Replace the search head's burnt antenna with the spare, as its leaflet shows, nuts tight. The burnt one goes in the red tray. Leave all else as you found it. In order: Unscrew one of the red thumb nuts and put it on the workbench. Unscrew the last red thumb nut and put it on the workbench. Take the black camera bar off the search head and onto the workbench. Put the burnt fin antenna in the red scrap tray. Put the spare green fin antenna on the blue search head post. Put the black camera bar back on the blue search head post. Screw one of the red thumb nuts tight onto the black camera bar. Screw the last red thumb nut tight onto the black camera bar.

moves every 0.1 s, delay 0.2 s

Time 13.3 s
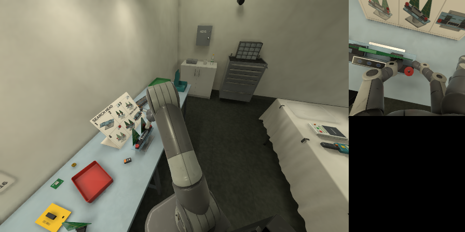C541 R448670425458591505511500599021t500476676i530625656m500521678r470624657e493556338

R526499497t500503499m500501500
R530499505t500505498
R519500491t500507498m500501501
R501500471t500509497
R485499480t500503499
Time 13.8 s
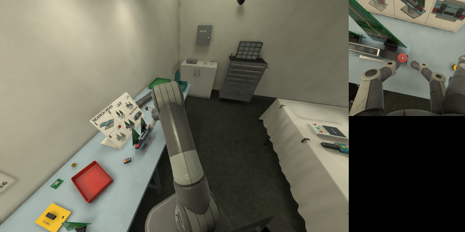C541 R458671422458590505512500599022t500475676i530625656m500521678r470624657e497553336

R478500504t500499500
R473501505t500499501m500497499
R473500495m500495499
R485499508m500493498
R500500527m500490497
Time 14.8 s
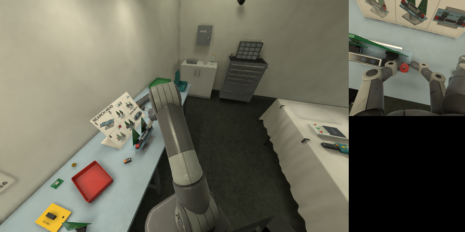C540 R453670424458591505511500599025t500472678i530625656m500520678r470624657e496555339

R501499472t500508497
R484499480t500503499
R478500503t500500501
R473501504t500499501m500497500
R473501495m500495500
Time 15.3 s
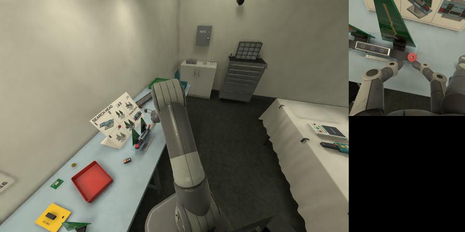C541 R452671419458591506512499599024t500478676i530625656m500525678r470624657e496552334

R485500508m500492499
R500500527m500490498
R513502519m500496499
R517501498m500501500
R526499498
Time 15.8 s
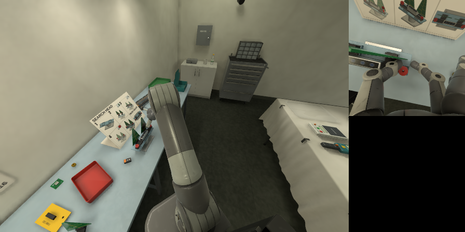C541 R449671425458591504511501599022t500474677i530625656m500519678r470624657e494556338

R529500507t500501499m500505500
R515500502t500500498m500507500
R495500490e495495492
R489500487
Rt500499500
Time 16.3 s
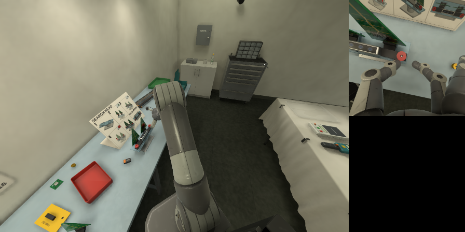C541 R456671423457590505511500599031t500472676i530625656m500526678r470624657e497554337

hold
hold
hold
hold
R494501499501517499500
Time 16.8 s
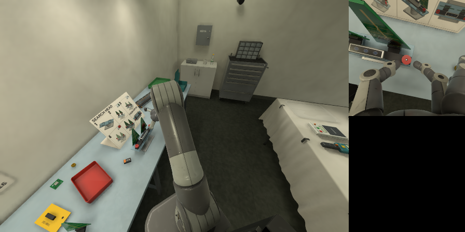C541 R455671422458591505511500599033t500471676i530625656m500527678r470624657e496553337

R488501498503533499500
R489499496503537499500
R496501498501534499500t500504500m500495500
R500501500501520500500m500494500
R500500501501506500500t500504500
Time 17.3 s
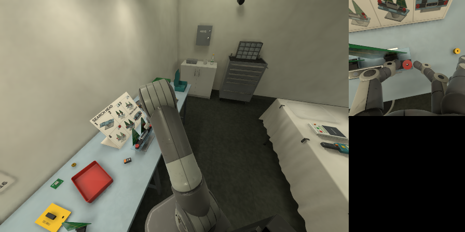C541 R452671421468591527561498579029t500473676i530625656m500525678r470624657e487548325

Rt500504500m500495499
R501501500500496500500t500504501m500496500
R501501500500482500500t500501500i500499501m500497499
R501501502500467499500t500503498i500495504m500492497r500497503
R502501504500459499500t500506497i500493506m500486494r500494505
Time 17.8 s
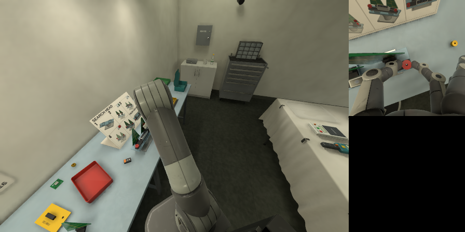C540 R452671422466591525553497585021t500477676i530625657m500521679r470624657e489548327

R501501504500457500500t500508497i500493506m500485495r500493506
R500500503500456501500i500492506r500492506
R500500503499457501500i500492506r500492506
R499501503499457500500t500508497i500492506r500492506
R499501503500460500500i500492505m500487495r500492505
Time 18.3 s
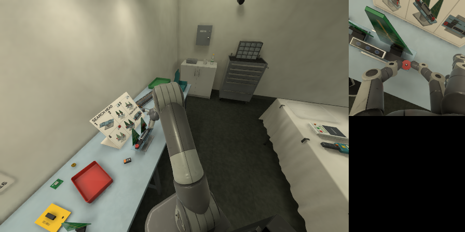C541 R452671422459591492475497597019t500477675i530614666m500519678r470615665e498559343

R500500502500476500500i500492505r500492505
Ri500493504r500492505
R500500500499499500500i500492504r500492505
Rt500506498m500492497r500491504
Rt500503499i500495502m500495498r500495503
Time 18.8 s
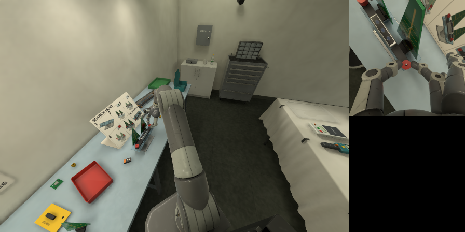C541 R452671423465591477440497580019t500477675i530602673m500519678r470603673e499568351

R500499500t500504499i500498501m500494498r500498501
R500497500t500503499m500495498
R500496500i500502499r500502499
R500497500i500503499r500503498
Ri500503498r500504498
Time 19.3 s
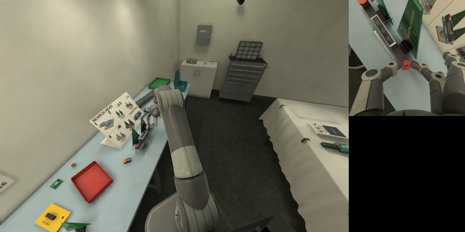C541 R452670423465591477440497580020t500476675i530598675m500520678r470598675e499568351

hold
hold
R500497500
R501495500
R506494498500502500500
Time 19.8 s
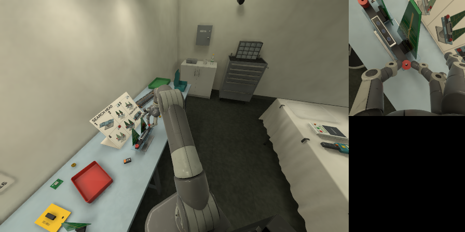C541 R452669423465591477440497580020t500476675i530601673m500520678r470602673e499567350

R514496498500506500500
R526504507500513500500e509491495
R534514517500519500500i500501500e510498501
R529524518500521500500e508503504
R517531514500520500500t500504499i500500501m500493498r500499500
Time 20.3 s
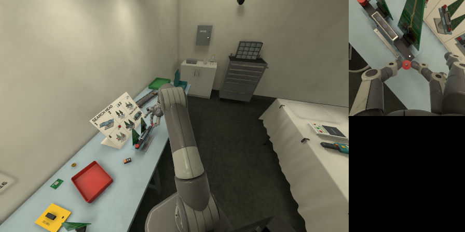C541 R462671426461591484457497590020t500476675i530602673m500520678r470602673e502564349

R503538507501518500500t500505499i500496502m500491498r500497501
R495541503501515500500t500506498i500495502m500490497r500495502
R494533501501510500500t500508498m500489496
R496522500i500497501m500488495r500496502
R498510500501501500500t500509497i500497501m500487495
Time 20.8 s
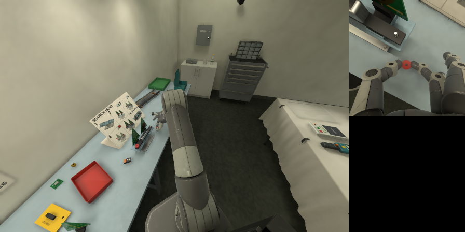C541 R465690430458591496486498599019t500476675i530598675m500519678r470598675e502570353

Rt500507498m500489496r500498501
Rt500508497m500488495
Rt500509497m500487495
Rt500507498m500490497
Rt500502499m500497499r500499500
Rt500499500m500501500r500499500
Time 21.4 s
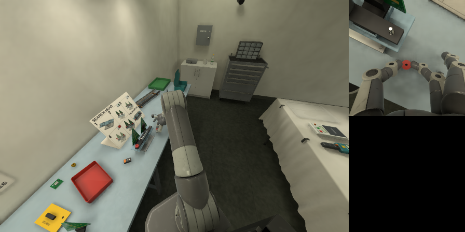C541 R464692431458591498487496599019t500477675i530595676m500519678r470597675e502570353

Rt500497500m500502500r500500501
Rt500496500m500502499r500500501
Rt500495500m500503499
Rt500493500i500513493m500507500r500507496
Rt500493501i500520489r500522486
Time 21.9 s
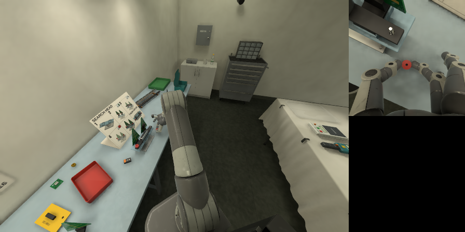C541 R464692431458591498487496599026t500473675i530595676m500522677r470597676e502570353

Rt500493501
Rt500494501i500516489r500519487
Rt500494501i500511492r500510492
Ri500508493
R500499499i500504496
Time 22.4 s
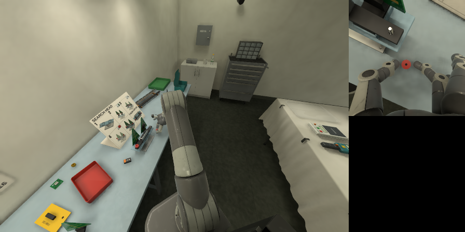C541 R464692431458591497487497599037t500468675i530618662m500528678r470621660e502570353

R501490498500501500500t500497501r500501499
R503477498500503500500t500500501
R511462495500510500500t500504500
R517455489500516500500t500505499i500501500
R511459476500521500500
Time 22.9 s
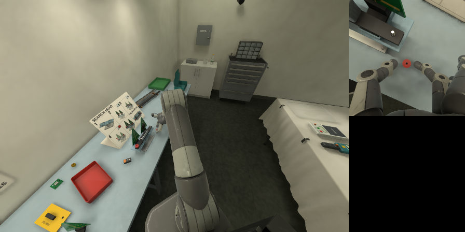C541 R467683429458591501495497600040t500465677i530624657m500528678r470624657e503563348

R498470465500524500500t500501499
R484481453500526500500t500504499i500498502m500494499r500499501
R476488446500527500500t500501500i500499500m500500501r500501500
R476492450500524499500t500505499i500498501m500493498r500498502
R480494458499521499500t500500501i500501498m500502501r500500499
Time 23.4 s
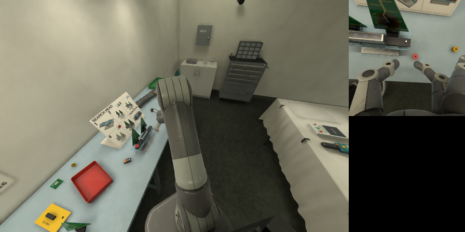C541 R464667409462590521541496591033t500470675i530624658m500526678r470625657e501540320

R482495463499519500500i500503497
R484496468500515500500i500503497m500504501r500504497
R486496473500512499500r500503497
R488497477499512499500i500503497r500504496
R488497477499512499500i500507494r500502499e497495479
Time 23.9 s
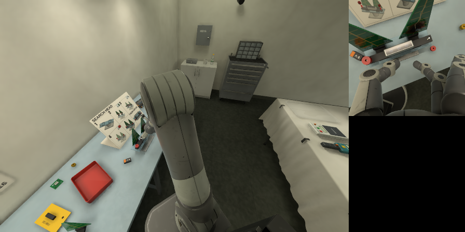C540 R455664391471590532568496574034t500470676i530619662m500527678r470623659e498533300

R488497476500511499500e498495480
R488497479500511500500i500507493e494497480
R488498480500511500500i500503497e491499481
R488499481500511500500i500502498e491500482
R488499481500511500500i500503498e490501482
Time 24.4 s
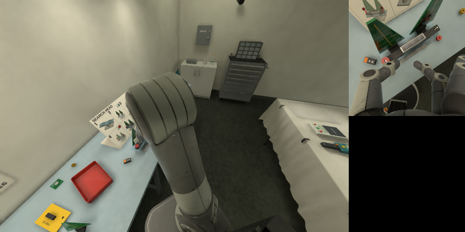C541 R449663378479590537582496557035t500470676i530623659m500528678r470624658e495531289

R486501483500512499500i500504496e485503483
R478511491500514499500i500502498e465511487
R473521500500514500500e451519492
R480522503500508500500
R493517501500503500500t500506500m500495500
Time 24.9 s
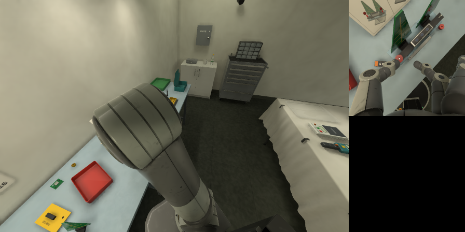C541 R438667371490590541594495533035t500470676i530625656m500528678r470624658e481535281

R501508500m500496500
R500502500500499500500t500507498i500497503m500490497r500499500
R500500500500498500500t500504500i500499500m500496500r500501499
R501500500500497500500t500505500m500500501
R501500500500490500500t500503499m500496499
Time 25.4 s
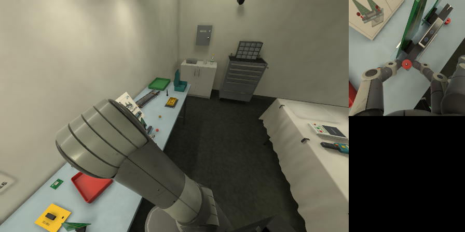C541 R437672371491590542595495532023t500476675i530624658m500522677r470621660e476538282

R501500501500482500500t500510496i500499500m500484494r500499500e522492519
R502500502499480501500t500516493i500498502m500473488r500495504e525491522
R502499501499482501500t500519492i500495504m500470486r500492506
R501499501500484500500t500521492i500495504r500494505
R501499501500484500500i500494504r500496503
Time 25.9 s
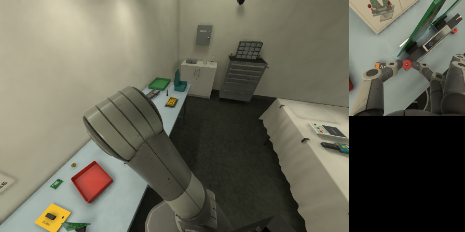C541 R437672371481591538583495555020t500477675i530616665m500520677r470616665e485534291

R501500501500484501500i500495503m500472488r500498501e521497519
R501500501500484501500i500496502
R501500501499484500500i500494503r500499501
R501500502499484500500i500492504r500496503e517500516
R501500502500483501500i500492505e513501513
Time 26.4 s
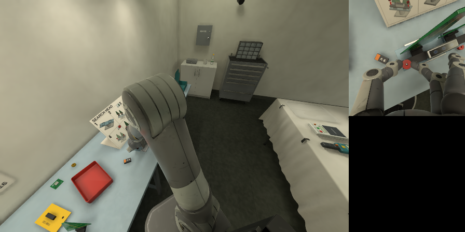C541 R437672371471591530563494578018t500478675i530608670m500519677r470608670e496533301

R501499502498487502500t500510496i500499501m500486495r500498501
R500496502496494502500t500501500i500505497m500499500r500503498
R502496500496501502500t500499500i500504498m500501500r500505497
R505496496498509502500t500498500i500503498m500503500r500504497
R509498491499515501500t500501500i500516489m500500501r500518486
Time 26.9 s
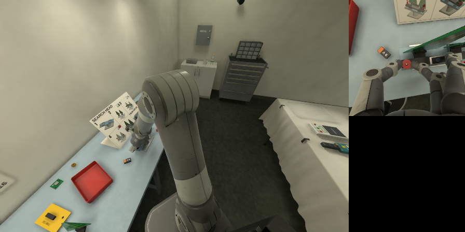C541 R437671372464591521545498589021t500476676i530604672m500520677r470605672e501533305

R511499487499518500500t500505499i500518487m500496500r500516487
R509501489500514500500t500511497i500509493m500486496r500507494
Rt500501500i500506494m500501500r500505495
R502501500500502500500i500505496
Rt500495501m500507502
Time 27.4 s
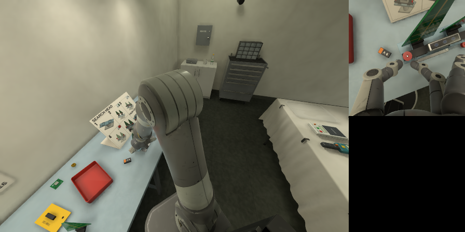C540 R442670367468590528566500575009t500481675i530617663m500514676r470621660e500531297

hold
Ri500504496
R499500500i500503497
R494500496i500503497
R489500494i500504496
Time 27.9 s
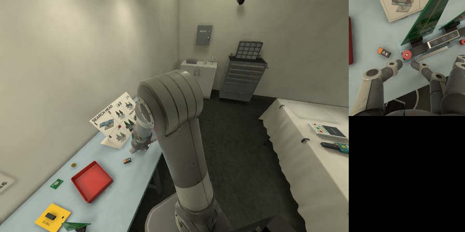C541 R442671367468591528567500575021t500477676i530622660m500520678r470624657e500531297

R487500504
R486501515
R479500515
R476500509m500496500
R495499514500499500500m500492499
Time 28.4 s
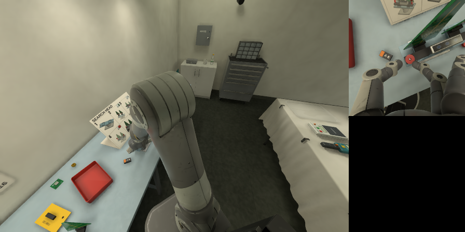C541 R436671370469591529567500574026t500477676i530622660m500526679r470624657e494533298

R517499521m500491498
R520500509m500496499
R512501489t500501500m500500499
R519501484t500506499m500501501
R525500488t500507498m500501500
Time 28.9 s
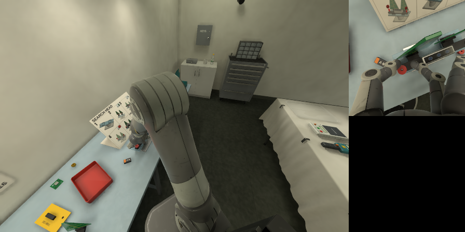C541 R437670375468591528566500575025t500471677i530622660m500520678r470624657e496533300

R507500483t500509498
R483500477t500509498
R478501492t500503499e490502499
R486502515t500499500
R481500519
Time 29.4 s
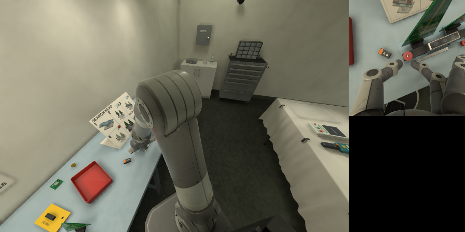C540 R438670365469591528567500575022t500479675i530622660m500524678r470624657e498531297

R477500511m500494500
R495499513m500492499
R517499521m500491498
R520500510m500496499
R512501489m500501500
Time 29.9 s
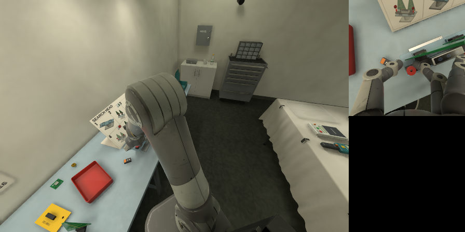C540 R434671375469591528566499575020t500478675i530622660m500521678r470624657e496534303

R519501484
R525500488t500507498
R508500485t500508498
R484500477t500508498
R478501490t500503499
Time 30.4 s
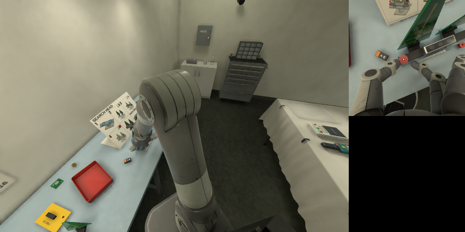C541 R441670369468590528567500575022t500476676i530622660m500521678r470624657e500531298

R486501513t500499500e490505511
R482500519m500496499
R476500512m500494499
R493500513m500492499
R515499522m500490498
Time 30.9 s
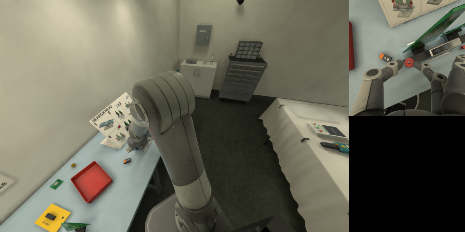C541 R433671370469591528567500574027t500478675i530622660m500528679r470624657e494534299

R520500512
R512501490m500500499
R518502484m500502500
R526500488t500507499
R510499485t500508499
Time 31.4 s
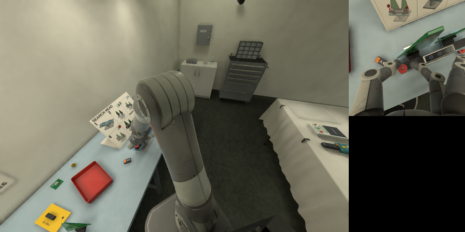C540 R440671372468591528566500575025t500471677i530622660m500520677r470624657e500532302

R485500476t500509498e497498488
R477501490t500503499e491502498
R485501513t500499500
R482500519
R477500511m500493499
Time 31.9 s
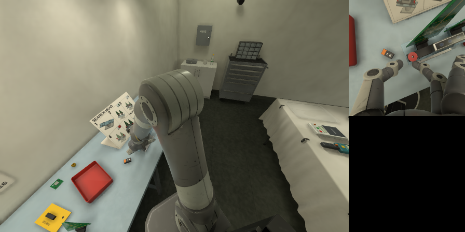C540 R437670367469591528567500574024t500479676i530622660m500526679r470624657e499532300

R493499513m500492499
R516499522m500490498
R520500511
R512501490m500500499
R518502484t500506498m500502500
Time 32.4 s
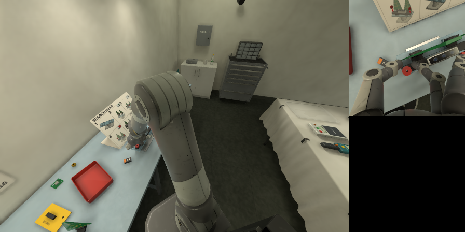C541 R436670376468590528566500575024t500472677i530622660m500519678r470624657e498534304

R527500489t500507498
R517500491t500508498
R500500488t500509498
R492501488t500504499
Rt500499500
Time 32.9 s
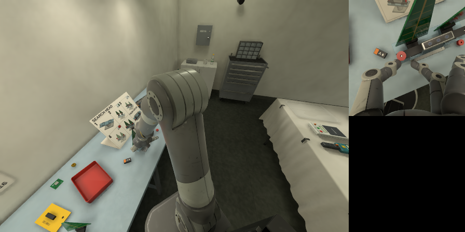C541 R443671369468590528566500575020t500477676i530622660m500520678r470624657e503531300

hold
hold
R494499496
R489499494
R487500504
